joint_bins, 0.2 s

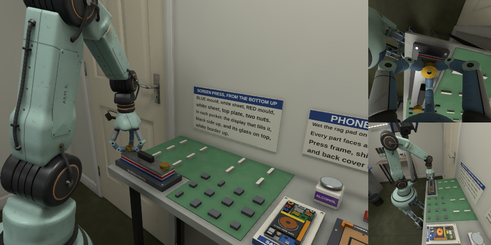R joints -60 -3 130 -15 47 54, 165 274 43, 0 0 -100, 96 27 0, 26, tips 0 -21 131, 18 10 132, -18 10 132. Torso joints 106. Base. Camera 147 -530 422, 25 91 -33, 96 -27 0

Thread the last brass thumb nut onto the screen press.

128 128 128 128 128 219 19 128 128 128 128 128 128 128 128 128 128 128 128 128
